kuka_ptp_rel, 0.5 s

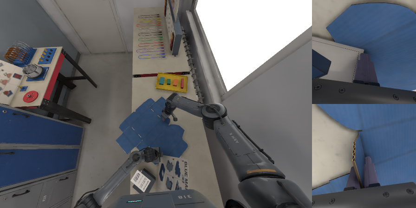R joints 60 9 -113 46 -52 14 91, 447 -94 18, -23 21 -95, -61 73 31, 8. L joints -13 15 -45 98 -36 -58 -12, 168 -37 31, -5 -38 -92, 100 -6 -3, 0. Torso joints 666. Base. Head -4 67. Camera 218 -4 924, 39 -3 -92, -7 -100 0

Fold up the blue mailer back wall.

R: GRIP(0.0)
L: GRIP(0.2)
